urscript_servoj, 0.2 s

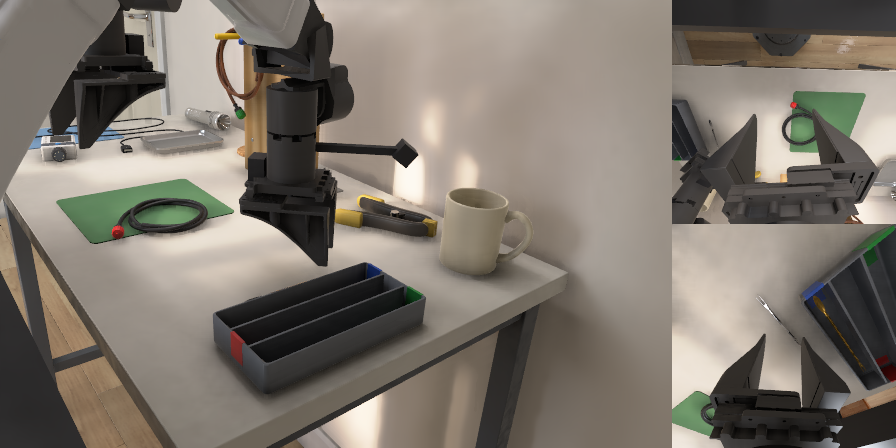R joints 20 40 82 58 91 -114, 495 -186 40, 0 -1 -100, -71 -70 0, 49. L joints 45 22 82 77 88 52, 272 32 163, -4 -1 -100, -12 99 -1, 75. Camera 110 -664 339, 59 70 -40, 78 -62 5
servoj([0.3496, 0.6976, 1.4299, 1.0137, 1.5821, -1.9975]) # right
rq_move(90) # right
servoj([0.7823, 0.3853, 1.4240, 1.3520, 1.5359, 0.9049]) # left
rq_move(0) # left

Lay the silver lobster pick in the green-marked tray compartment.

servoj([0.3496, 0.6976, 1.4369, 1.0069, 1.5821, -2.0028]) # right
